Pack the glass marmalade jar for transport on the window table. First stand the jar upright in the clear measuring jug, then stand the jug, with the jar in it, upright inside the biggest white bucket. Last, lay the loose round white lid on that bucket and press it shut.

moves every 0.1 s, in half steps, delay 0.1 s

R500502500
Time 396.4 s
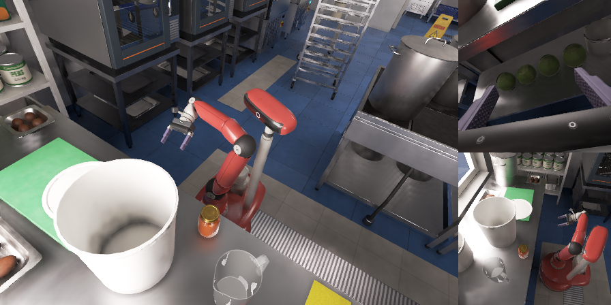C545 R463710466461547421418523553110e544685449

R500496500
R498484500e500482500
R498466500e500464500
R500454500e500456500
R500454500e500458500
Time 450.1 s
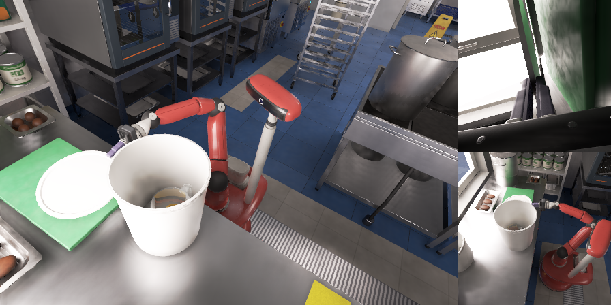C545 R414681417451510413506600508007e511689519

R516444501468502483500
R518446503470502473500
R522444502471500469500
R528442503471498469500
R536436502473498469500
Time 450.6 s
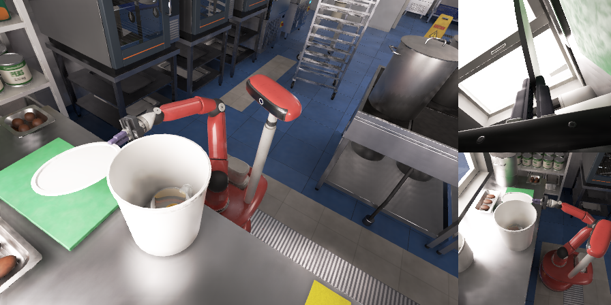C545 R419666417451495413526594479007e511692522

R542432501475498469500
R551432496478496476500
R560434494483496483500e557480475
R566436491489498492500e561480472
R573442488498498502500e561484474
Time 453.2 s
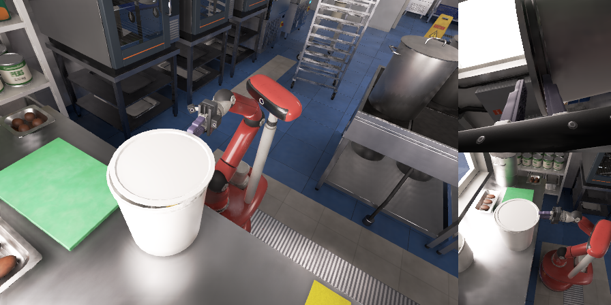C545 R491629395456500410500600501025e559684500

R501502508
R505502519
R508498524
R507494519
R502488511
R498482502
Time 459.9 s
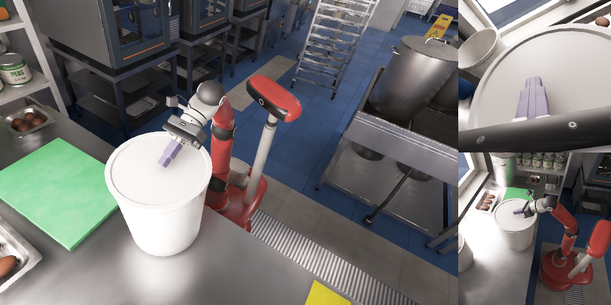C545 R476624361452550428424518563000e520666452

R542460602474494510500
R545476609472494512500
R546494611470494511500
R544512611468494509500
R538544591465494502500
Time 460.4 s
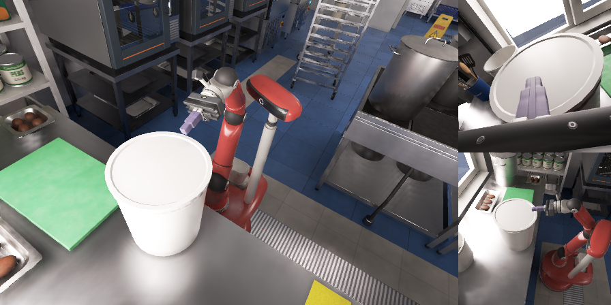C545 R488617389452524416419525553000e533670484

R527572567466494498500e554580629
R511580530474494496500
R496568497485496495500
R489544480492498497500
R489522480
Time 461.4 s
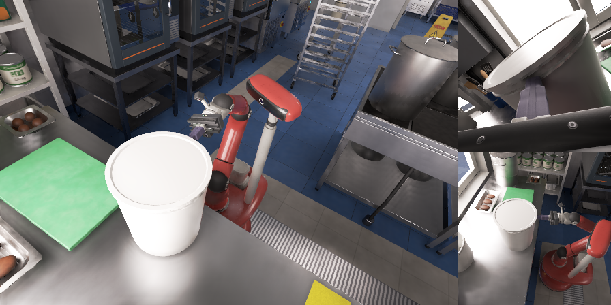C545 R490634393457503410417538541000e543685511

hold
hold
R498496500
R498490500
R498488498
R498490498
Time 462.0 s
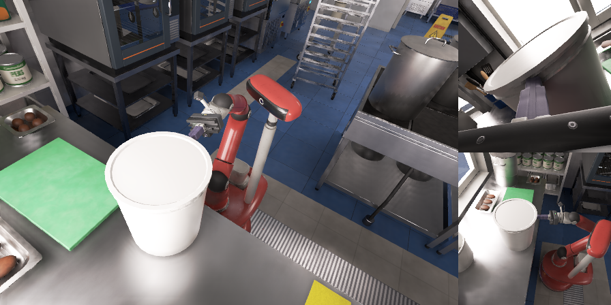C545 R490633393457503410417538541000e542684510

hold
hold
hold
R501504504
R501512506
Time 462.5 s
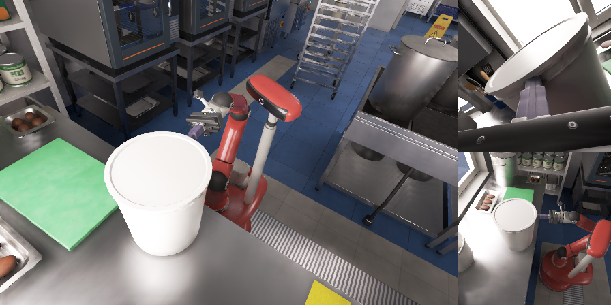C545 R490632393457504410417538542000e541683509

R499516504
R498514500
R498510500
R500506502
R506506513
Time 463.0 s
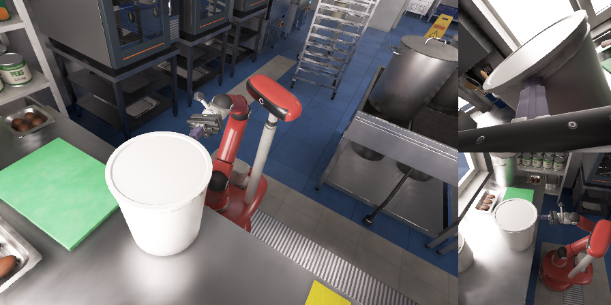C545 R490634394457503410417538541000e542685511

R512504524
R518498539e515520521
R522494550500500500525e516522523
R525484559
R525474557502500500540
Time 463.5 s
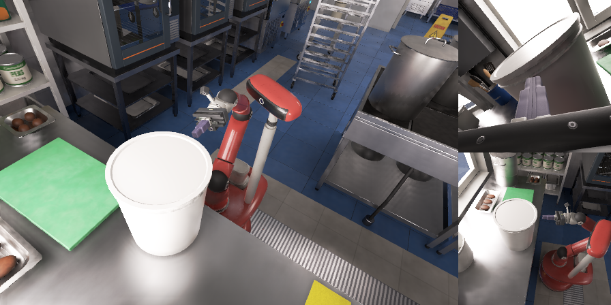C545 R495633404457503410417538541006e545689515

R521468546502500500540
R516468535500500500540
R511474522500500498538
R506482513
R501492504500500500500
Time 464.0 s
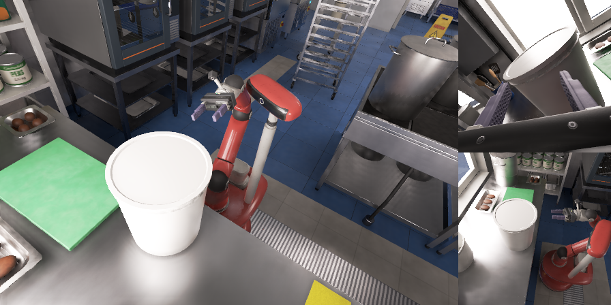C545 R500625414457503410417538541078e545691517

hold
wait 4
R496502497
hold
hold
hold
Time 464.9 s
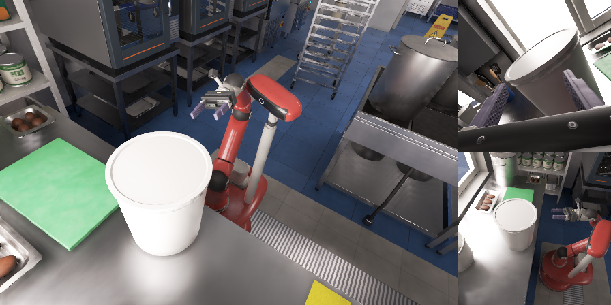C545 R500624414457503410417537541080e545691517

hold
hold
hold
hold
hold
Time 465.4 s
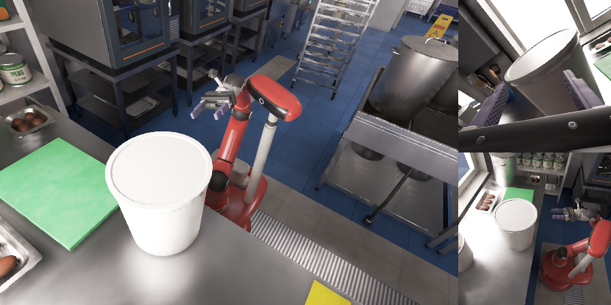C545 R500624414457503410417537541080e545691517

hold
hold
hold
hold
hold
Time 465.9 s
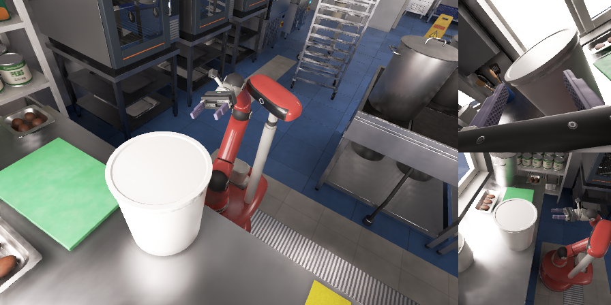C545 R500624414457503410417537541080e545691517

done
